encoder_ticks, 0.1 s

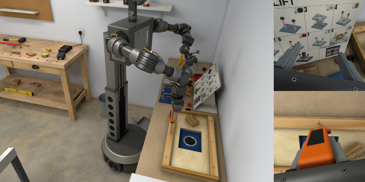R joints 99 31 -126 93 -59 7 120, 543 -281 210, -1 0 -100, -52 85 0, 42. L joints 64 61 -81 131 -52 -54 -51, 508 299 262, 70 -10 -71, -14 -99 0, 80. Torso joints 930. Base. Camera 825 -1256 1064, -41 71 -56, 86 51 2
3173,2397,620,3101,1377,2125,3412,42,2776,2739,1128,3543,1452,1432,1463,80,930,0,0,2048

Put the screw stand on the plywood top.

3153,2395,615,3088,1392,2112,3409,32,2782,2731,1127,3537,1441,1436,1472,79,929,0,0,2048
